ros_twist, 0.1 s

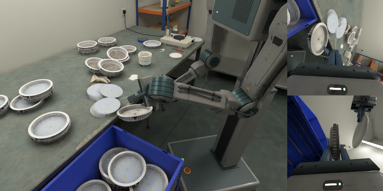R 470 -57 797, 65 73 20, 9 -33 94, 31. L 508 48 972, 21 -77 -60, 16 -58 80, 1. Camera 607 657 1412, -15 -79 -59, -98 19 -1

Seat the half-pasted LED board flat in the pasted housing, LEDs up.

right_twist: {linear: {x: 0.002, y: 0.003, z: 0.005}, angular: {x: 0.02, y: -0.02, z: 0.04}}
right_gripper: {position: 0.000}
left_twist: {linear: {x: -0.004, y: 0.009, z: -0.010}, angular: {x: 0.00, y: 0.00, z: 0.00}}
left_gripper: {position: 0.000}
